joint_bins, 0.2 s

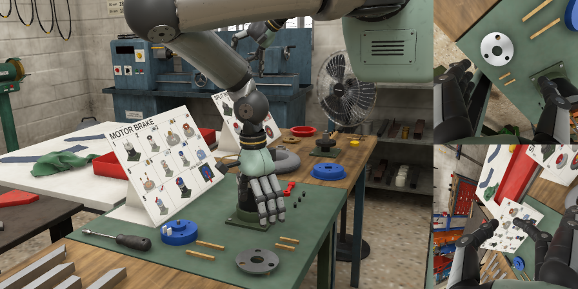R joints 127 59 -120 139 -68 -36 -45, 554 -258 441, 78 -3 -62, -55 -52 -66, 25, tips 0 -22 145, 23 101 131, 0 20 147, -23 100 132. L joints 88 43 -125 133 -61 -24 -44, 302 189 135, -2 -3 -100, 79 -61 0, 119, tips 0 69 145, 23 -68 147, 0 -67 146, -23 -67 147. Torso joints 904. Base. Camera -50 987 543, 47 -84 -28, -88 -48 -5

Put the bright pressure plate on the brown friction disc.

129 128 128 128 128 129 128 50 128 128 128 128 128 128 128 128 128 128 128 128 107 141 127 118 137 108 99 239 128 128 128 128 128 128 128 128 128 128 128 128 127 128 128 128
